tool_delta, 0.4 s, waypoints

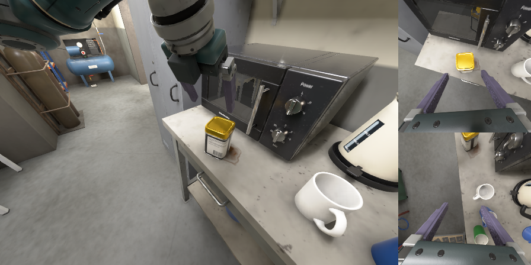R 208 74 57, -11 99 11, 90 5 43, 80. L 26 134 266, 27 86 43, 85 0 -53, 80. Camera 1218, 0 64 76, 100 0 0

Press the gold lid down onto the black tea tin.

done
